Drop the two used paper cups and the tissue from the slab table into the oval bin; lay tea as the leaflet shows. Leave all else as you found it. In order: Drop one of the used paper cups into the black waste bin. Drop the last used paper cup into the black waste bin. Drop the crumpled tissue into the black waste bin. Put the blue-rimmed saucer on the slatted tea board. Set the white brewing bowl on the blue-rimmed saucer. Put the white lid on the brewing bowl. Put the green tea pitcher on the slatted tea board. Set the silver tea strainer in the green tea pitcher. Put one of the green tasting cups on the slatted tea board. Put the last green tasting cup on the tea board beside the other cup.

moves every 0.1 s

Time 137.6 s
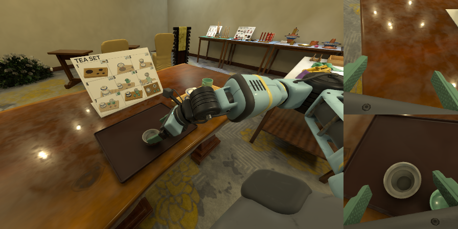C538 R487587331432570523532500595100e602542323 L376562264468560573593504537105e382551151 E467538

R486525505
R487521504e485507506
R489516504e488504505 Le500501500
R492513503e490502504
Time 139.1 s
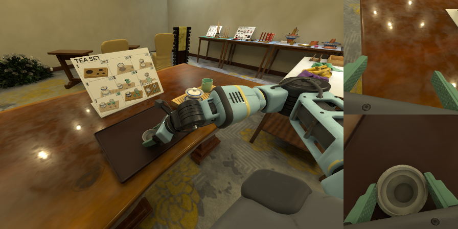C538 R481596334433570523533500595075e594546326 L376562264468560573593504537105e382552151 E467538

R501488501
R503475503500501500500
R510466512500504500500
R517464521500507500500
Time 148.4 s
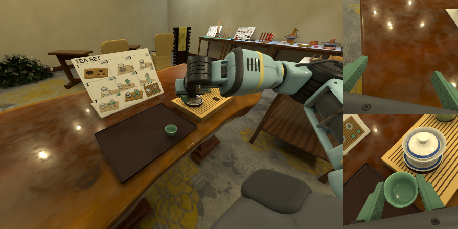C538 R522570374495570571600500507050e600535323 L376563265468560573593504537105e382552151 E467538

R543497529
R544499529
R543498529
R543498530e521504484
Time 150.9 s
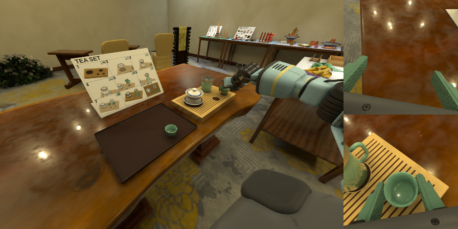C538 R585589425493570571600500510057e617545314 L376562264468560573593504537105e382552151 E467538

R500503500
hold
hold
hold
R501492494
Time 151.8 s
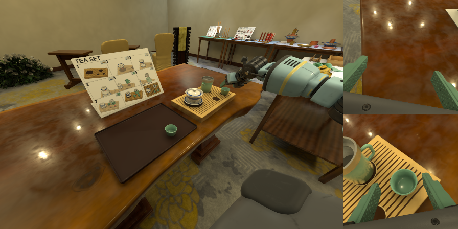C538 R586578418493570571599500510075e622544309 L376562264468560573593504537105e382552151 E467538

R479477468500492500500
R470490465500489500500
R464500465500487501500
R461505464500486501500
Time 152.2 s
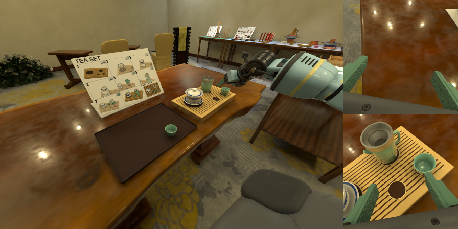C538 R574572403482569570597500525076e628545303 L376562264468560573593504537105e382552151 E467538

R460505463500486501500
R461505463500486501500
R461505464501486501500
R462505464501486501500
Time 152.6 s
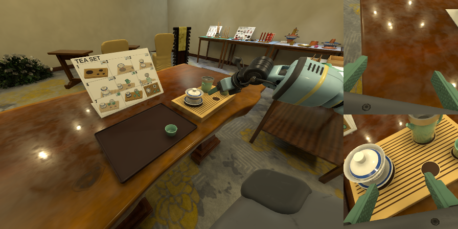C538 R557574387467568565589500545076e631546299 L376562264468560573593504537105e382552151 E467538

R462505463500486500500
R462505463500486500500
R461504463500486501500
R462504463500486501500
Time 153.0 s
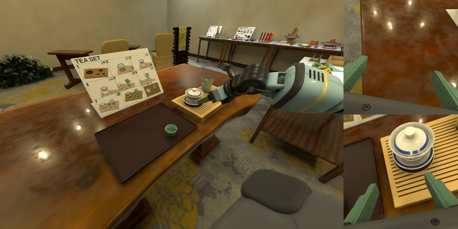C538 R540576370454567558578500563076e631546300 L376562264468560573593504537105e382552151 E467538

R462504463501486501500
R462505463501486501500
R462504463500486500500
R462504462500486500500e488494514 Le499500500
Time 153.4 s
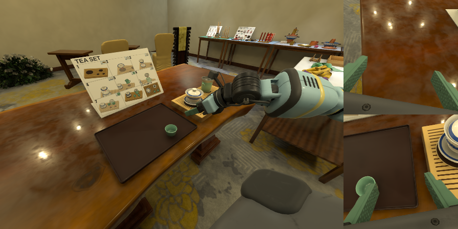C538 R523578354442566547563500578076e627546304 L376562264468560573593504537105e382552151 E467538

R465504464500487501500e487493515
R471502470501489501500e488495512
R479503477500492500500e489497510
R489502489500496500500
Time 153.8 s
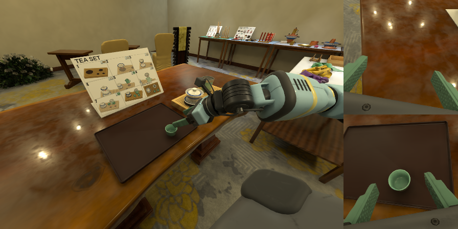C538 R510579340435566538550500587076e622543309 L376562264468560573593504537105e382552151 E467538

R496501497
hold
hold
R497508502
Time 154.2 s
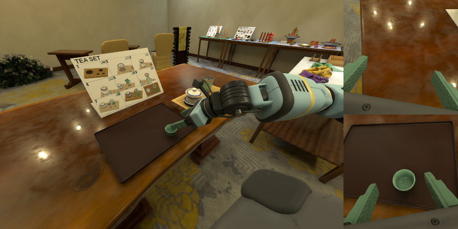C538 R509579340434565537549500587076e621543310 L376562264468560573593504537105e382552151 E467538

R493518505
R490525507500499501500
R488527508
R488524507
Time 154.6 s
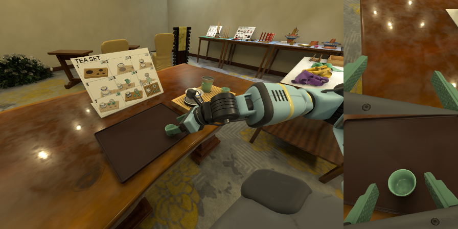C538 R504590343433565536548500588076e617545313 L376562264468560573593504537105e382552151 E467538

R489519506
R490515505e487499509
R492511505e490498507
R495505503e494500504
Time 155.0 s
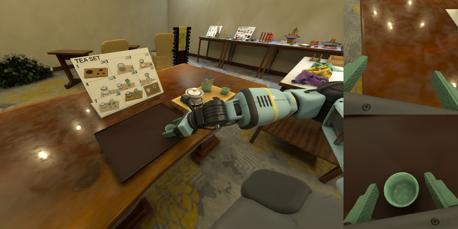C538 R500596345433565536548500588076e612546317 L376562264468560573593504537105e382552151 E467538

Re498502501
hold
R501500500500500500460
R500501500500500500460
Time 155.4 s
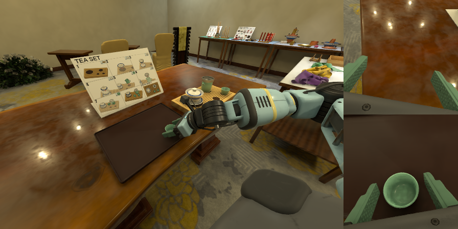C538 R500596345433565536548500588066e612546317 L376562264468560573593504537105e382552151 E467538

R500500500500500500460
R500500500500500500472
hold
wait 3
R501487501
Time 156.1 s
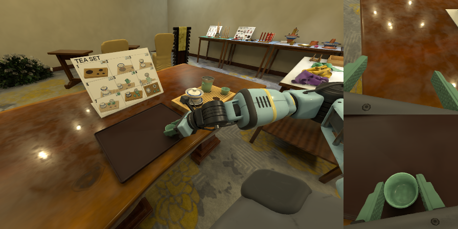C538 R500596345433565536548500588050e612546317 L376562264468560573593504537105e382552151 E467538

R503475503500501500500
R512468510500504500500
R523468519500508500500
R533476528500511500500
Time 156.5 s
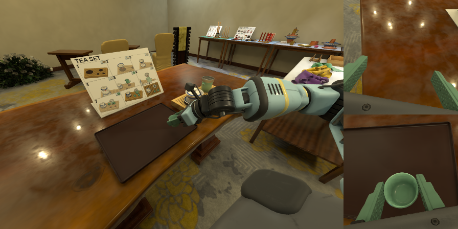C538 R506584349436565540553500585050e617543314 L376562264468560573593504537105e382552151 E467538

R539487533500513500500
R542492536500514500500
R542494535500514499500
R542494535500514499500
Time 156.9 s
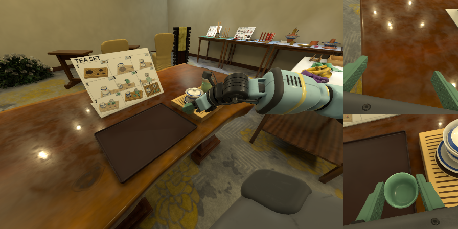C538 R523579365445565552569500572050e625545307 L376562264468560573593504537105e382552151 E467538

R543495535500514500500
R543494535500514500500
R543494536500514500500
R543494535500514500500
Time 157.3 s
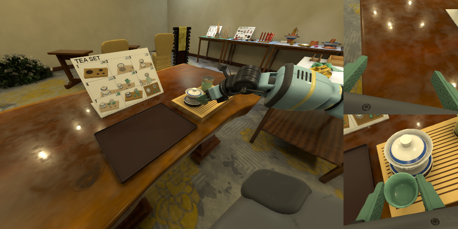C538 R542577380458566562583500556050e629546302 L376562264468560573593504537105e382552151 E467538

R544495535501514500500
R542501534501513499500
R540507532500512499500
R532511525500510500500
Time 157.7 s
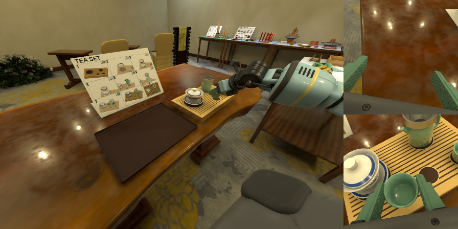C538 R561577395471566570592500538050e630546301 L376562264468560573593504537105e382552151 E467538

R522512518500507500500
R511509509
hold
hold
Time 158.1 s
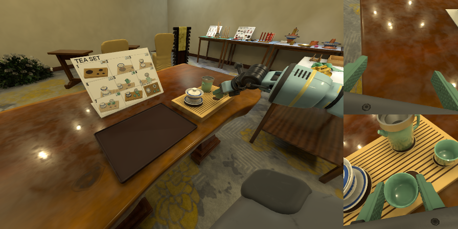C538 R567581400475566571595500533050e629546302 L376562264468560573593504537105e382552151 E467538

hold
R502502509
R503504518501500500500
R503510521
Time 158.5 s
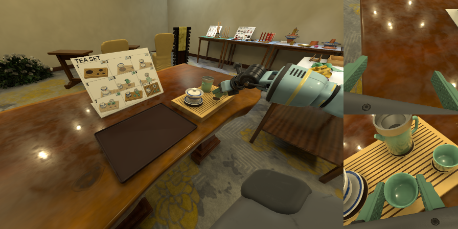C538 R568582405475565572594500533050e628546303 L376562264468560573593504537105e382552151 E467538

R503514520
R502514513
R501513504500500500518
R500508500
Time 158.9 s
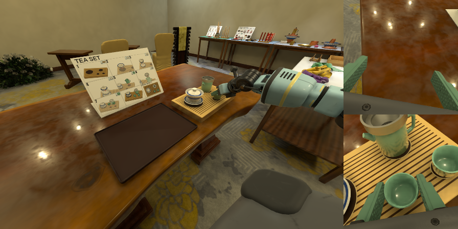C538 R569588410475565572594500533059e625547306 L376562264468560573593504537105e382552151 E467538

R500503500
hold
hold
hold
R502493494
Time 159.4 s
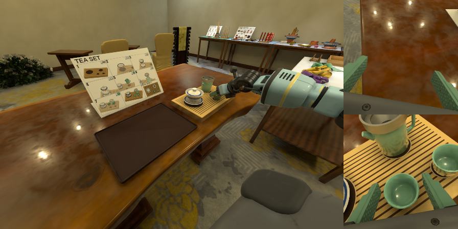C538 R569588410475565572594500533068e625547307 L376562264468560573593504537105e382552151 E467538

R504484488
R506473483
R507465480500500501540
R508462476500500501540
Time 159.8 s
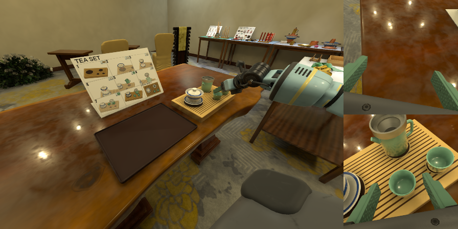C538 R571577403475565572595500533077e630546301 L376562264468560573593504537105e382552151 E467538

R509463472500500500534
R511468467
R513472463
R513474461e516505475
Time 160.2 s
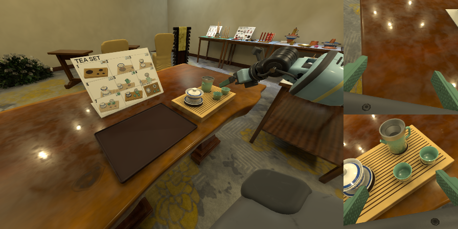C538 R576563388475565572595500532110e637546291 L376562264468560573593504537105e382552151 E467538

R513475463e513507477
R510480470e509506482
R507486478
R504493488
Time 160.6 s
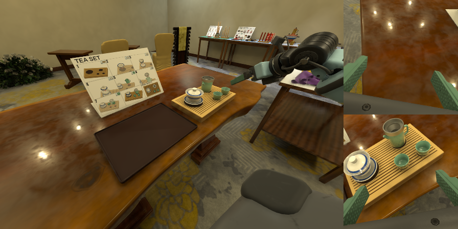C538 R581554375475565572595500532110e642548283 L376562264468560573593504537105e382552151 E467538

hold
hold
hold
hold
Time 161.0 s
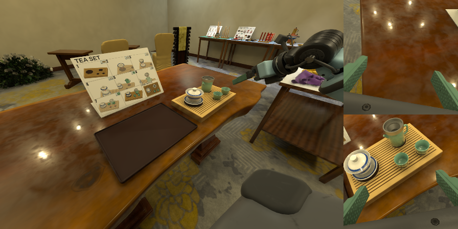C538 R581553374475565572595500532110e642548282 L376562264468560573593504537105e382551151 E467538

hold
hold
hold
hold
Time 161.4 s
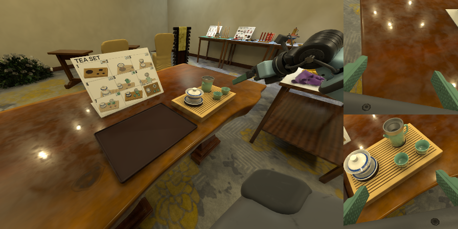C538 R581553374475565572595500532110e642548282 L376562264468560573593504537105e382551151 E467538

done
